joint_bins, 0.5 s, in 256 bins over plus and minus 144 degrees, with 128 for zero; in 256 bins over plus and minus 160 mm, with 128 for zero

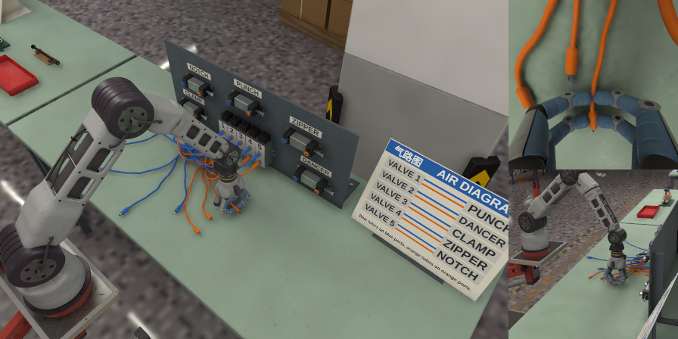R joints 12 43 103 -9 34 6, 829 -142 1, -2 -9 -100, 98 -19 0, 0, tips 19 -8 129, 18 8 128, -18 11 130, -18 -12 130. Torso joints 402. Base. Camera 278 -740 1089, 50 45 -74, 65 -76 -2

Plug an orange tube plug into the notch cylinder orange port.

128 125 128 129 131 127 0 128 130 127 128 126 127 128 127 128 128 130 127 128 128 128 128
